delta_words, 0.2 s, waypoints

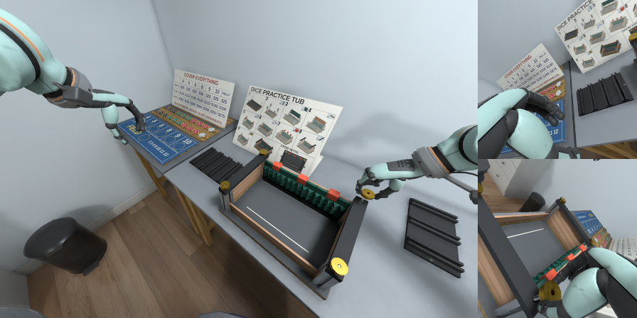R 318 346 243, 0 100 0, -89 0 45, 14, tips 13 21 104, 13 58 105, 5 37 53. L -256 196 318, 0 100 0, -20 0 -98, 40, tips 13 -13 105, 20 -65 106, 6 -66 106. Base. Camera 518, -2 67 74, 100 3 0

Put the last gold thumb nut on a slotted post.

R left 2 down 4 near 1 tipaway 0 close 14t501513497i502487496m500500500 L right 0 open 1t500500500i500500500 B500500500
